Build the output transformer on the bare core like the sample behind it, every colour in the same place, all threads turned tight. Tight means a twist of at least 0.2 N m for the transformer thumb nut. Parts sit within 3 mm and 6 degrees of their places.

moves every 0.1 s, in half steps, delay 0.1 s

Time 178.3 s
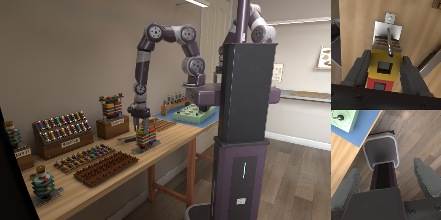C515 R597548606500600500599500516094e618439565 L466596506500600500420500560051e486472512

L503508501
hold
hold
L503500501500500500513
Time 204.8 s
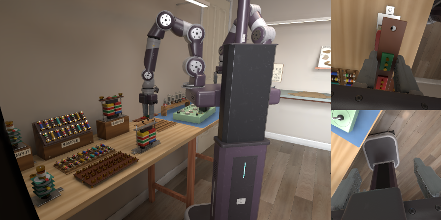C515 R597548606500600500599500516094e618440565 L475580519500600500578500437031e498457521

hold
L502498499
hold
hold
L500502500
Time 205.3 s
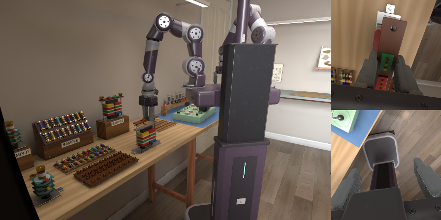C515 R597548606500600500599500516094e618440565 L475583518500600500580500440031e497459521

L497506499498500501500
L500508500
L500508500
L500508500
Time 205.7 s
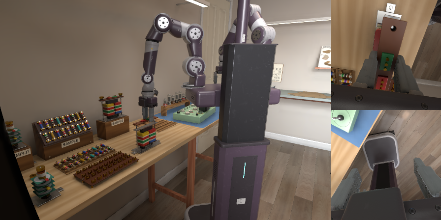C515 R597548606500600500599500516094e618440564 L475584518500600499580500440031e496460521

L502508499
L503508501
L503508501
L502508499
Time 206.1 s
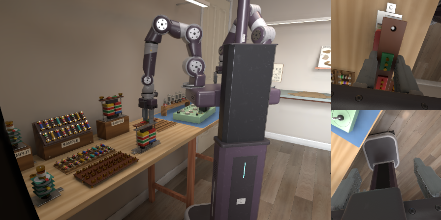C515 R597548606500600500599500516094e618440565 L475586518500600499580500440031e494461521

L502508499
L502508499
L502508499
L502508499
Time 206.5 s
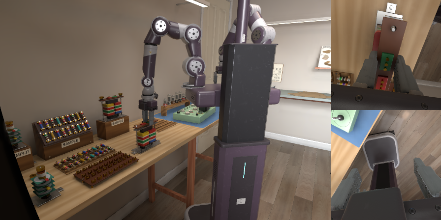C515 R597548606500600500599500516094e618440565 L475588518500600499580500440031e493463520

L503508501
hold
hold
hold
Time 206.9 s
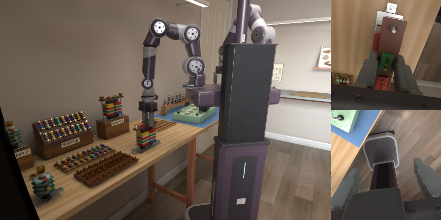C515 R597548606500600500599500516094e618440565 L475591518500600500580500440031e491465520

L502500499500500500515
hold
hold
hold
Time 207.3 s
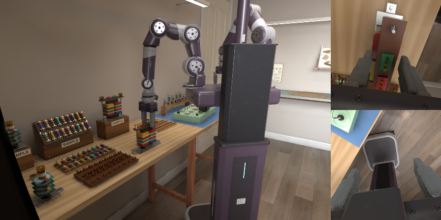C515 R597548606500600500599500516094e618440565 L475591518500600500580500440046e491465520

L502494499
L502480499
L502464504501502502500
L499454516501506502500
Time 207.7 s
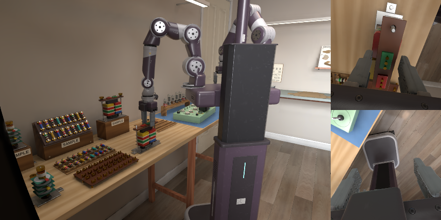C515 R597548606500600500599500516094e618440565 L475589518500600500580500440046e492464520

L495452536500512500500
L489472563500524500500
L484498589500534500488
L481514601502536499500
